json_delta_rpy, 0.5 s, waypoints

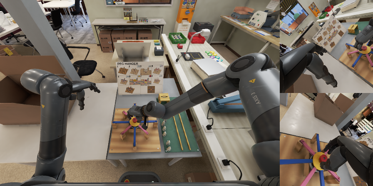R 451 34 138, 4 4 -100, 51 86 6, 39, tips 17 19 123, 26 74 124, 6 74 125, -13 40 66. L 460 253 342, -1 1 -100, -94 34 1, 96, tips 17 13 122, 29 -106 123, 6 -107 125, -18 -107 121. Base. Head 0 49. Camera 129 0 758, 66 0 -75, 0 -100 0

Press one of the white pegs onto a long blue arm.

{"right": {"position": {"x": -13.7, "y": -115.1, "z": 16.9}, "rotation": {"roll": 2.9, "pitch": -1.4, "yaw": -7.2}, "grip": 0.40, "thumb": {"thumb_x": -0.1, "thumb_y": 0.7, "thumb_z": 0.0}, "index": {"index_x": 0.2, "index_y": 0.1, "index_z": 0.0}, "middle": {"middle_x": 0.0, "middle_y": -0.2, "middle_z": 0.1}, "ring": {"ring_x": -0.1, "ring_y": 0.0, "ring_z": 0.2}}, "left": {"position": {"x": -0.3, "y": -0.1, "z": 0.4}}}
